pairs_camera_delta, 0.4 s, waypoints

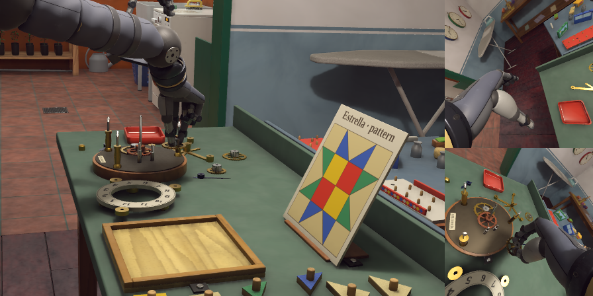R -97 -21 1262, -5 96 29, 33 -26 91, 9, tips 14 34 124, 25 58 125, 6 59 125, -10 42 56, -22 42 51. L -181 -344 1588, -5 96 28, -83 12 -55, 96, tips 15 12 123, 21 -106 124, 4 -106 125, -13 -107 122, -28 -104 102. Base. Camera 1230, 5 -96 -28

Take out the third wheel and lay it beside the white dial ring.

R: position x=+25 y=+72 z=-13 rotation rx=-0.1 ry=+3.0 rz=+0.5 grip=-9 thumb thumb_x=+2 thumb_y=+15 thumb_z=-4 index index_x=-2 index_y=-8 index_z=-3 middle middle_x=+0 middle_y=-5 middle_z=-2 ring ring_x=+0 ring_y=+0 ring_z=+0 little little_x=+0 little_y=+0 little_z=+0 | L: position x=+0 y=+0 z=+0 | base forward=+0 left=+0 turn_left=+0.0
